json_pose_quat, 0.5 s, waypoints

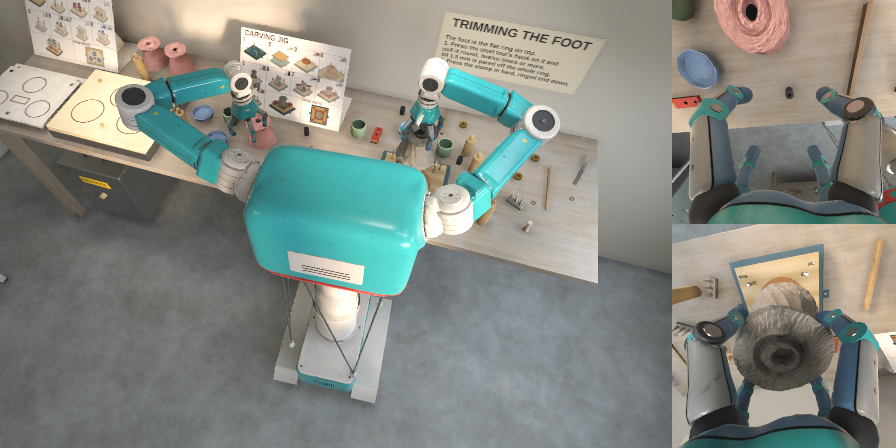R 370 -175 280, 1 0 -100, 85 52 0, 94, tips 0 -57 124, 51 0 123, 0 51 123, -58 0 123. L 357 376 186, 0 1 -100, 58 -82 -1, 90, tips 0 52 123, 51 0 123, 0 -52 123, -52 0 123. Base. Camera -571 -129 1256, 50 11 -86, 22 -98 0
{"right": {"position": [0.370, -0.175, 0.280], "rotation": [0.004, 0.489, 0.872, 0.000], "gripper": 0.094, "thumb": [0.000, -0.057, 0.124], "index": [0.051, 0.000, 0.123], "middle": [0.000, 0.051, 0.123], "ring": [-0.058, 0.000, 0.123]}, "left": {"position": [0.357, 0.376, 0.186], "rotation": [0.003, -0.953, -0.302, 0.000], "gripper": 0.090, "thumb": [0.000, 0.052, 0.123], "index": [0.051, 0.000, 0.123], "middle": [0.000, -0.052, 0.123], "ring": [-0.052, 0.000, 0.123]}, "base": [0.000, 0.000, 0.000]}

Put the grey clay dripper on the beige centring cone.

{"right": {"position": [0.372, -0.185, 0.230], "rotation": [0.005, 0.422, 0.907, 0.003], "gripper": 0.079, "thumb": [0.000, -0.047, 0.125], "index": [0.030, 0.000, 0.121], "middle": [0.001, 0.031, 0.122], "ring": [-0.034, 0.000, 0.122]}, "left": {"rotation": [0.003, -0.953, -0.302, -0.003], "thumb": [0.000, 0.052, 0.124], "middle": [0.000, -0.051, 0.123]}, "base": [0.000, 0.000, 0.001]}
